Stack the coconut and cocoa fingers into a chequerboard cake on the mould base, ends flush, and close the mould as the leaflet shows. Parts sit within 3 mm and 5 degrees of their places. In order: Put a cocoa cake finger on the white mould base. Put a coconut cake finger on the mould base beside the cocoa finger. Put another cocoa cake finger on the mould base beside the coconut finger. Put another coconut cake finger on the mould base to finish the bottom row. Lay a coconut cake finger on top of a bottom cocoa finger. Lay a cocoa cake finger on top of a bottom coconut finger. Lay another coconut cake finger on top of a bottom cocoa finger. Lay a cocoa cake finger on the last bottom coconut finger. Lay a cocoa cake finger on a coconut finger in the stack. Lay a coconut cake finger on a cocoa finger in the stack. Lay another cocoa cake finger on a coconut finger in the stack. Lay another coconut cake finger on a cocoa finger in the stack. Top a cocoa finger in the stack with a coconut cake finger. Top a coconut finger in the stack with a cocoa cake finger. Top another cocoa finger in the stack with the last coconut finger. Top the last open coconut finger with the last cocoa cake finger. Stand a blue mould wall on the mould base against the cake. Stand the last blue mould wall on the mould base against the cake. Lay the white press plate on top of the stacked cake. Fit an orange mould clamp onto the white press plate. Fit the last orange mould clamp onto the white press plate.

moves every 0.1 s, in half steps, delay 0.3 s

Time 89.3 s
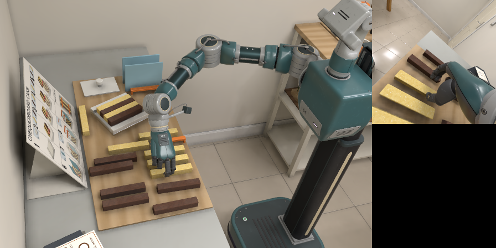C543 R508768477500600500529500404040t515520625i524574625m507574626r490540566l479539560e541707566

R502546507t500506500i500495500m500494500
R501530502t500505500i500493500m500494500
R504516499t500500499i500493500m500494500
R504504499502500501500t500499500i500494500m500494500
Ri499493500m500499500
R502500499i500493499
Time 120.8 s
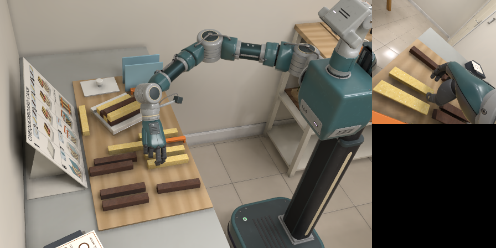C543 R500767487500600499529499404040t515519624i524574625m506574625r490541566l479539560e542705570

hold
R502518501t500503500i500497500m500497500
R503536503502500501500t500505500i500495500m500495500
R506540502t500505500
R504528501t500505500i500495500m500495500
R504514499t500504500i500495500m500495500
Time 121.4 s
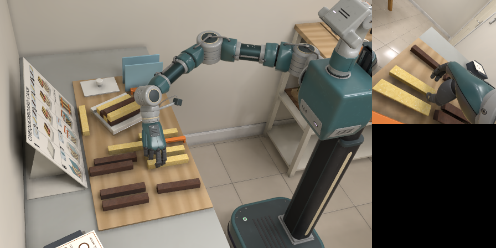C543 R500769487500600499529499404039t515520624i524574625m506574625r490541566l479539560e542706570

R504506499t500504500i500495500m500495500
Rt500505500i500495500m501495500
Rt500502500i500495500m501495500
Ri500499500m500499500
Rt501506498i499498499m500498498r500500499l500500499
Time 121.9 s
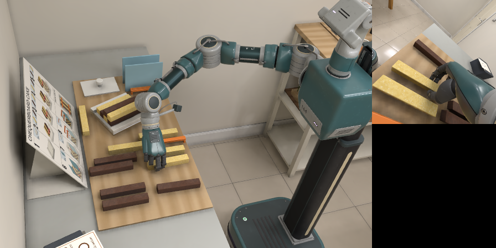C543 R501776487500600500530500404024t515526625i524565625m506566625r490541566l479539560e542709569

Rt501511497i499497499m499497498r500500497l501500497
Rt501511497i499496499m500496498
Ri499495499m500495499r500500497l501501497
Rr500500497l501501497
Rm500495498
Rr500500497l500500498
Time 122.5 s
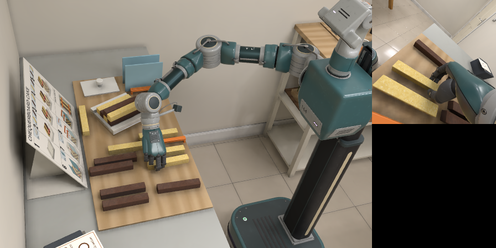C543 R501776487500600500530500404020t515529624i524563625m506564625r490541564l479539557e542710569

Rt501509498m499495498r500500497l500500498
R502494499
R502472501500502500500r500501497l500501498
R499448504499504502500
R498432514499514502500e504462528
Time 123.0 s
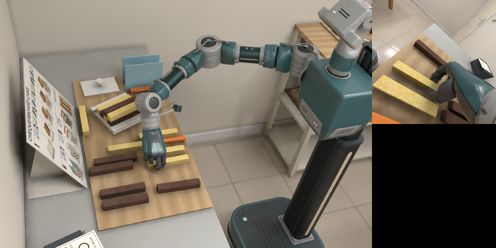C543 R501776487500600500530500404017t515530624i523562625m507562625r490541560l479540554e542710569

R495432525500526500500e509456540
R491450537500536500500t500508498i500495498r499501499l500501499e514464550
R489472538500538500500e516476551
R488488540500540500500
R488490540500540500500
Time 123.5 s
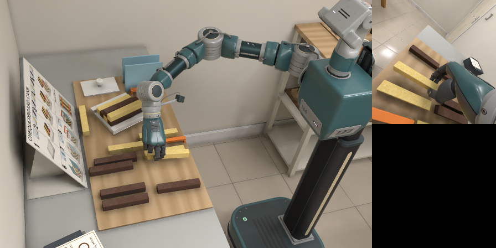C543 R500764490500600500520500402017t515530624i523562625m506562625r490541557l479541552e543702575

R490490541500540500500
R490492541500540500500
R488492540500540500500
R488492540502540501500e518480530
R489490538502540501500e517474526
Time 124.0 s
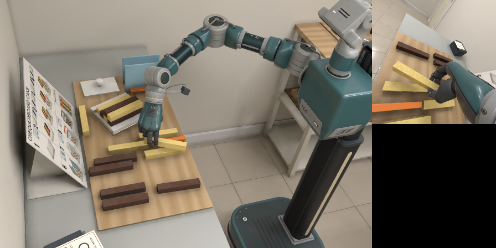C543 R496760501500600500485500401017t515530624i524562625m506562625r490542556l478542551e548697587

R491490539500540500500e516476523
R490492541499540502500
R490492541499540502500
R490492541502540501500
R489490538500540500500
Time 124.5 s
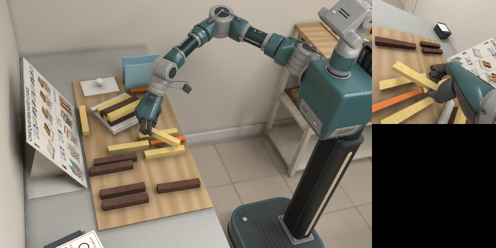C543 R493758511500600500451500413017t515530624i524562625m506562625r490542556l478542551e552691595

R488492540500540500500
R488492540500540500500
R490492541502540501500
R491490539502540501500e510490509
R489490538499540502500e510490509
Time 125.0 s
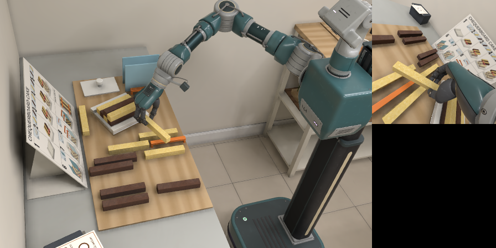C543 R489756522500600500424500435017t515530624i524562625m506562625r490542556l478542551e557688601

R489490538500542500500
R491492539500542500500
R491492539502540501500
R490490541502540501500
R488490540500540500500
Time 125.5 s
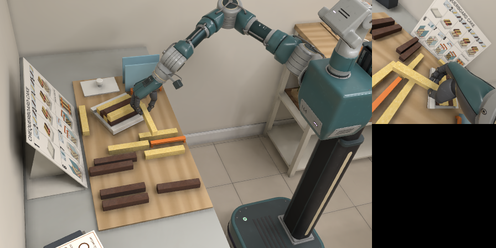C543 R485755532500600500406500466017t515530624i524562625m506562625r490542556l478542551e559686604

R489490538499540502500
R491492539499540502500
R491490539502540501500e497492495
R489490538502540501500e496490493
R489490538502538501500e493492489
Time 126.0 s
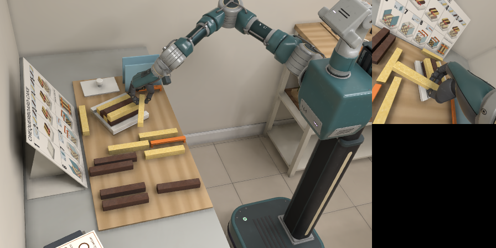C543 R482753543500600500400500502017t515530624i524562625m506562625r490542556l478542551e560686605

R490492541500538500500
R490490541500540500500
R491490539500540500500
R491492539500540500500
R491492539502540501500
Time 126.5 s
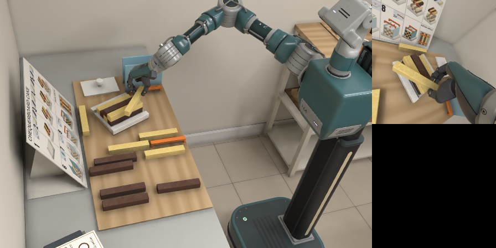C543 R478751554500600500407500536017t515530624i524562625m506562625r490542556l478542551e559685603

R491500537502538501500
R493508531499534502500e488500484
R496522522500524500500
R499528512502512501500
R501522504
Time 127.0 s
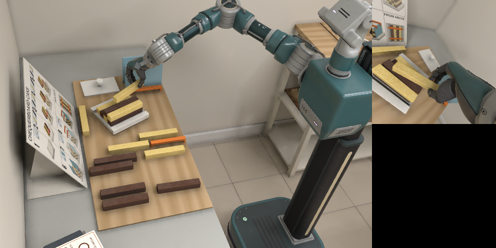C543 R475750564500600500425500566017t515530624i524562625m506562625r490542556l478542551e557685600

R502508501
R502498499499500502500
hold
R502498499
hold
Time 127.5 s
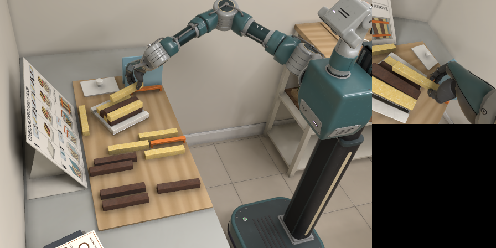C543 R474755568500600500433500574017t515530624i524562625m506562625r490542556l478542551e555686599

hold
R502516499496504499500
R504534499492508500500
R504540499494508500500
R505534497
R506524495
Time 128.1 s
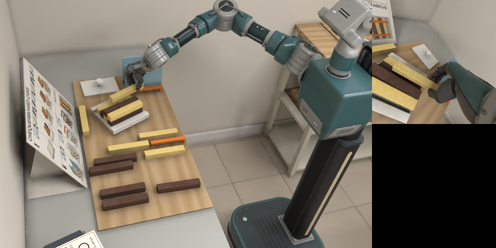C543 R474757567500600498435502576017t515530624i524562625m506562625r490542556l478542551e555687599

R506516495
R503508497
R502506499
hold
hold
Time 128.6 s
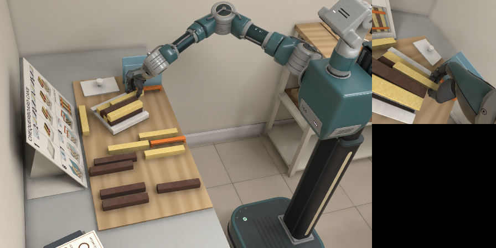C543 R474765567500600496437503577017t515530624i524562625m506562625r490542556l478542551e554690598

hold
Rt500504499i500498499m500498499
Rt500499500i500499500m500499500
Ri500501500m500501500
Rt500499500i500502500m500502500
Rt500499500i500503500m500503500
Rt500498500i500503500m500503500
Rt500491500i500509500m500509500r500500503l500499503
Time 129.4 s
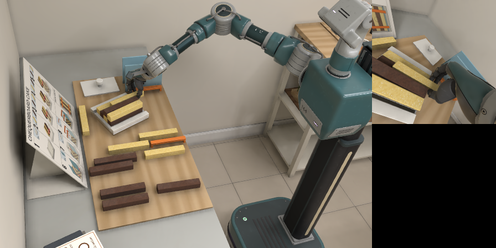C543 R474765567500600496437503577019t515528624i524562625m506563625r490542556l478542551e554691598

Ri500509500m500509500r500499504
Rr501497505l501498506
Rr500499505
Rt501500500r500500504l500500503
Rr500501503l500500502
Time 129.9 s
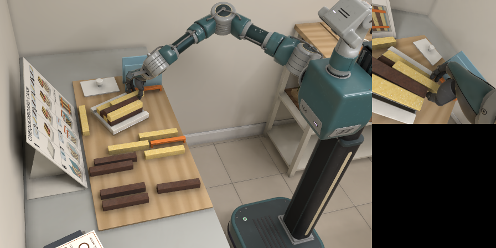C543 R474765567500600496437503577037t514520624i524572625m506573625r490541559l478541554e554691598

Rr500500502l500500502
Rr500500502
R511496505501500502500
R525494516505498504500r500500501e517494522
R541494529512498510500e527494535
R552494536523498515500e533510543
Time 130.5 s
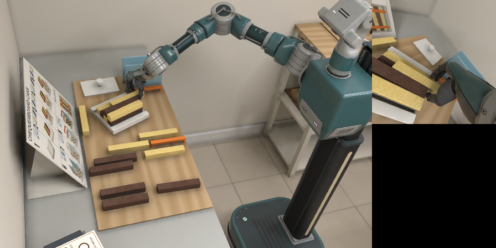C543 R474765567500600496437503577040t515520624i524574625m506574625r490540565l478540559e554691598

R542492535528498519500e527516535
R515494527526498518500
R492496521524498518500
R484498518524496518500
R483498514521498514500e493514494
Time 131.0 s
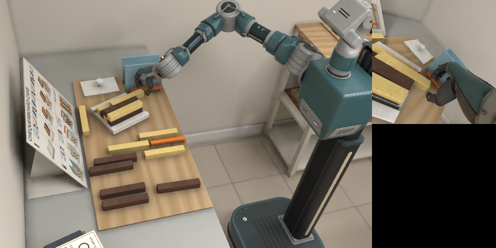C543 R483764575490599509436487576040t515520624i524574625m506574625r490540566l478540559e560691606

R485498500e490520491
R487498488
R486498483
R487498486
R487498486
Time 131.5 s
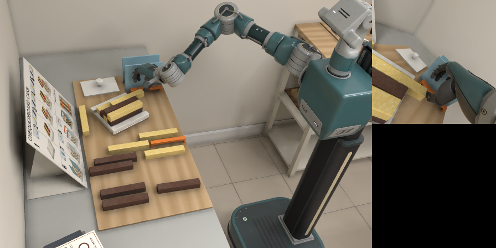C543 R479764579477594525438466570040t515520624i524574625m506574625r490540566l478540559e559694605

R487496486
R487498486
R487498486
R487498486
R487498486
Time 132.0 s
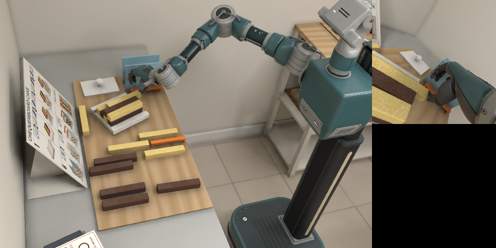C543 R475763576478594525438466570040t515520624i524574625m506574625r490540566l478540559e556695601

R487498486
R489498486
R493496489
R495496494
hold
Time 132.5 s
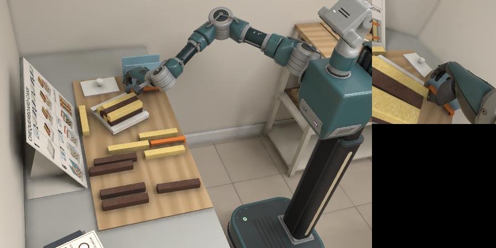C543 R471764573478594526438466570040t515520624i524574625m506574625r490540566l478540559e553695597

R502498499
hold
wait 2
R508486502
R513470506
R512450503500496500500e512478516
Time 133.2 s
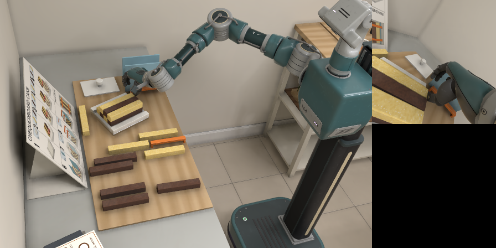C543 R469763571478594525438466570040t515520624i524574625m506574625r490540566l478540559e552696595

R511442493500492500500e514474517
R512450472498482499500e514480517
R517466457497472497500e515488519
R520484447497464495500e515494519
R521498442497460495500e515498519
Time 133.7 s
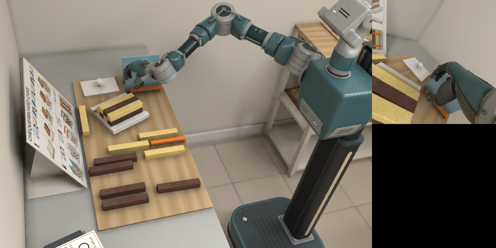C543 R471753571476594524435466568040t515520624i524574625m506574625r490540566l478540559e554692599

R521508442497458495500e515502519
R522508440497458495500e511502514
R521508442497460495500e511502514
R522508440497460495500e511502514
R521510442497458495500e509502511
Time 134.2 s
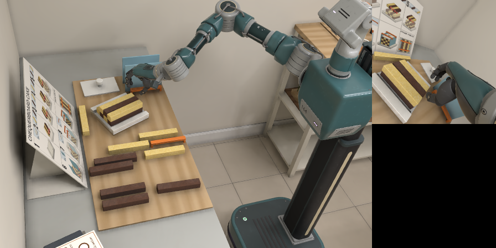C543 R476752557474596514415470543040t515520624i524574625m506574625r490540566l478540559e558690603

R521508442499458496500
R521506442500460494500
R519508441500460494500
R520508439500458494500
R520508439499458496500
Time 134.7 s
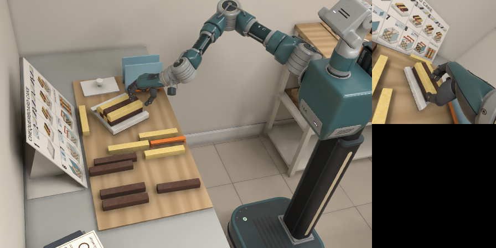C543 R481754541475597503404475510040t515520624i524574625m506574625r490540566l478540559e560690606

R521506442499460496500e494494492
R521508442500460494500e491488487
R520508439502460494500
R520508439502458494500
R520506439502458494500
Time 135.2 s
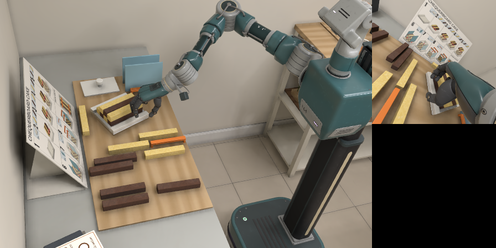C543 R486756526480598495405479475040t515520624i524574625m506574625r490540566l478540559e559690605

R520506441501460496500
R520508439503460497500
R520508439504460495500
R523506438504458495500e478492462
R522506440503458497500e478500462
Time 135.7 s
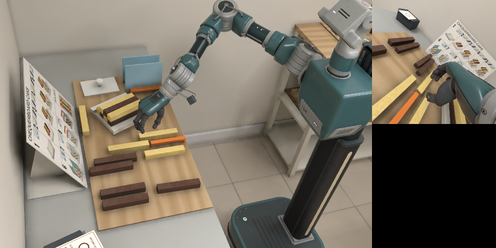C543 R491759511487599491420484442040t515520624i524574625m506574625r490540566l478540559e555687599

R522508440503458497500e476508460
R523508438505460497500
R523510436505460497500
R524508438505458497500
R524508438505458497500
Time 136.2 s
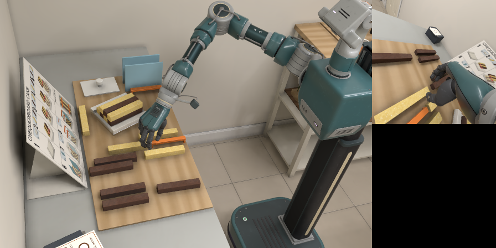C543 R497761495494599490446489417040t515520624i524574625m506574625r490540566l478540559e550685589

R523508438505458497500
R523508438505458497500
R523508438504458499500e482530440
R523508438504460499500
R523508438506460502500
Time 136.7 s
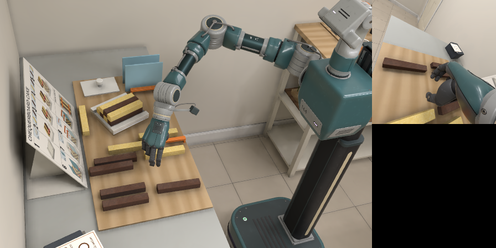C543 R502763480499600494479494402040t515520624i524574625m506574625r490540566l478540559e544694577

R521508442506462502500
R520508447504466501500
R516514461502474499500
R511518476502482501500
R507514490
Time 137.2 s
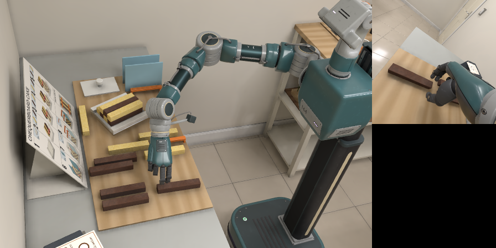C543 R507765465500600498514498401040t515520624i524574625m506574625r490540566l478540559e540700560

hold
R502500499500500500500
hold
hold
hold
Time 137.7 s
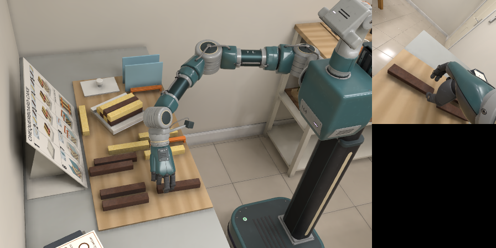C543 R509768461500600499525499403040t515520624i524574625m506574625r490540566l478540559e539704552

R503518503t500502500i500499500m500498500
R503536505501500502500t500504500i500496500m500496500e500514494
R503542505t500504500
R504530501t500504500m500496500
R504516499t500503500i500497500m500496500
